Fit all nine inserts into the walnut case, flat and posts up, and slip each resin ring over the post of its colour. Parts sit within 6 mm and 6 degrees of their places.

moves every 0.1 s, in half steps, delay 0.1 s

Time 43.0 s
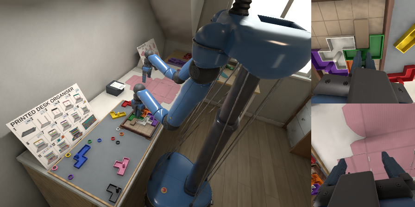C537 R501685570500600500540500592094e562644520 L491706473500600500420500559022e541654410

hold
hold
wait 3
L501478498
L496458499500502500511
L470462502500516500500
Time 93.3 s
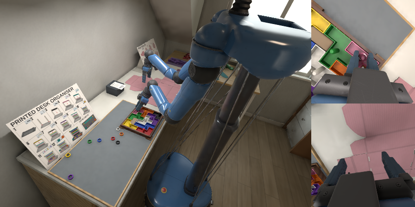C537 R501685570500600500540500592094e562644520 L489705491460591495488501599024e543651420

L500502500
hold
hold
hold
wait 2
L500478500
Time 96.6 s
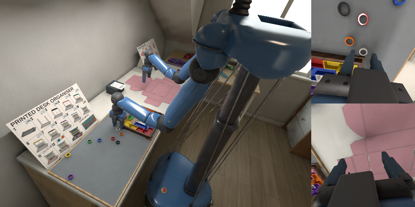C537 R501685570500600500540500592094e562644520 L462707442500600500408500539042e533653404

L500522500500500500460
L500512500500500500460
hold
L500500500500500500470
hold
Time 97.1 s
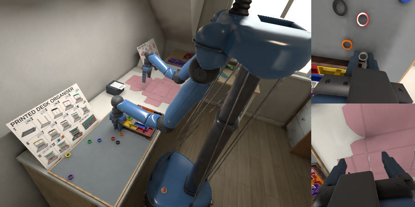C537 R501685570500600500540500592094e562644520 L462712442500600500408500539024e533653404

L500500500
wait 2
L500488500
L502472501500502500500
L509450505500508500500
L524436511500514500500
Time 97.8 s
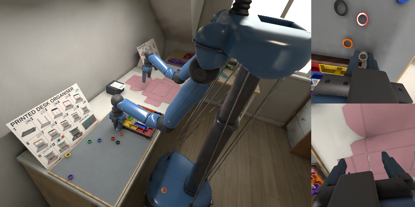C537 R501685570500600500540500592094e562644520 L462707442500600500409500541024e533653404

L553450526500520500500
L578476540500526500500
L590492548500528500500
L593498551501528498500
L594500549501528498500
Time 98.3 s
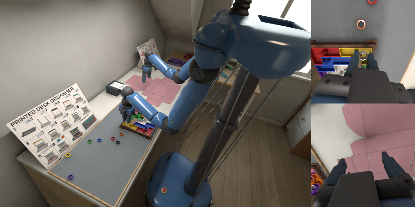C537 R502685570500600500540500592094e562644520 L480698452499600500420499560024e543655402

L590502548501528498500
L584502546501526498500
L575500541501524498500
L556500529500518500500
L536500519500512500500
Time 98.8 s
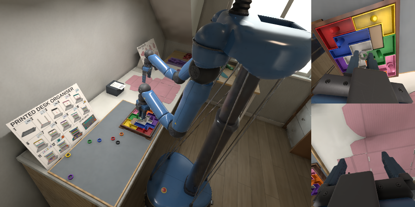C537 R501685570500600500540500592094e562644520 L503699464500600500437500577024e549656400

L521500513
L511502505501502498500
L506502502
L502500501
hold
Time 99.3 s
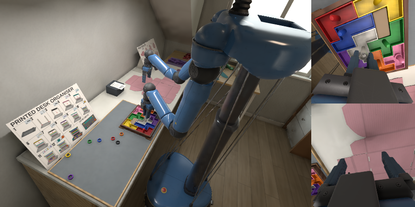C537 R501685570500600500540500592094e562644520 L507699466500600500440500580024e549656400

hold
L498506499
L498514501
L498520499
L500522500
L500522500
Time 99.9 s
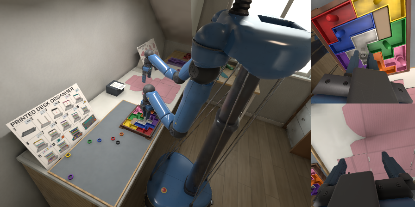C537 R501685570500600500540500592094e562644520 L507703466500600500440500580024e549656400

L502520499500500500510
L500514500500500500508
L500508500
hold
hold
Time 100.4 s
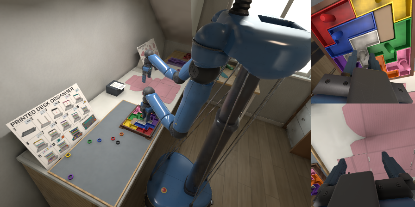C537 R501685570500600500540500592094e562644520 L507706466501600500440501580032e550656399

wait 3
L500478500
L497458497500500500510
L478462483
L455476468
L435490453500500500500
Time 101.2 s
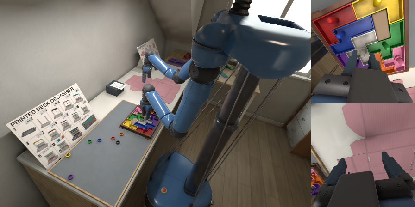C537 R502685570500600500540500592094e562644520 L504699464500600500440500580042e549656400

L421498443
L416500439
L414500439
L414500437
L414500439
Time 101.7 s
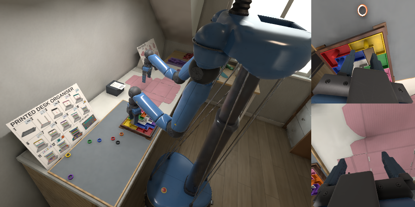C537 R501685570500600500540500592094e562644520 L482699448501600500440500580042e543655401

L416500439
L414500437
L414500437
L414500439
L416500439
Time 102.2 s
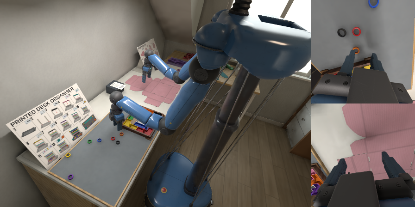C537 R501685570500600500540500592094e562644520 L458699431501600500440500580042e529652402

L418500440
L426504447
L440512457
L466520475
L486520490
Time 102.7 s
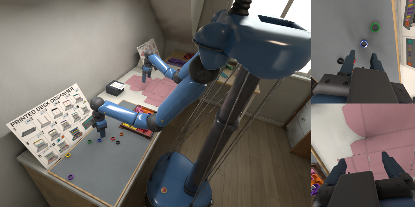C537 R501685570500600500540500592094e562644520 L439701417501600500440501580042e516648401

L496514499
L500508500
hold
hold
L500500500
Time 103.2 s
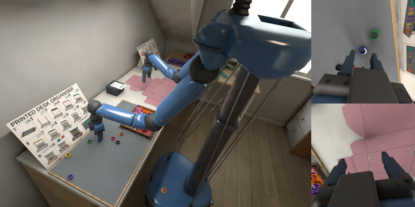C537 R501685570500600500540500592094e562644520 L438704416500600500440500580042e516648401

hold
L502502501
L502510501
L502520501
L500528500
L500530500500500500460
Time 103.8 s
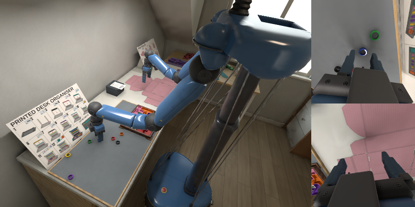C537 R501685570500600500540500592094e562644520 L438708416501600500440501580042e516648401

L501522498500500500460
L501512498501500502460
L500504500501500502466
L500502500500500500500
hold
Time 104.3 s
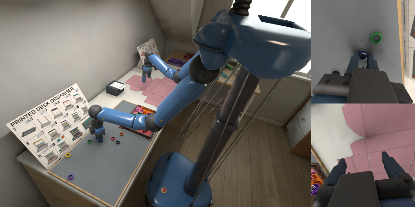C537 R502685570500600500540500592094e562644520 L438711416500600500440500580024e516648401

hold
hold
hold
L500490500
L502474501
L511448505
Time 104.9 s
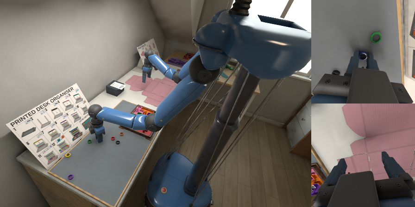C537 R501685570500600500540500592094e562644520 L438709416500600500440500580024e516648401

L526432510
L556448523
L585476538
L598492542
L600498542
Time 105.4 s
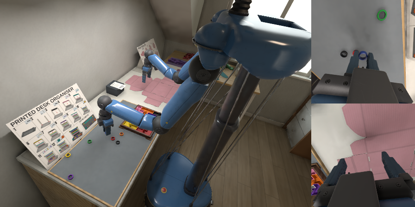C537 R501685570500600500540500592094e562644520 L455698424499600500440500580024e530653400

L600502542
L600502544
L600500544
L598500542
L598502542
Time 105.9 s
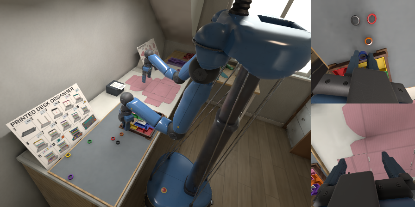C537 R501685570500600500540500592094e562644520 L482698435499600500440500580024e549656396

L598502542
L592500540
L581500537
L561502527
L540502518
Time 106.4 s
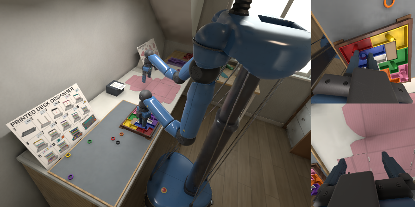C537 R502685570500600500540500592094e562644520 L505698445500600500440500580024e558656388

L524502511
L513502506
hold
L502500501
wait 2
L500506500
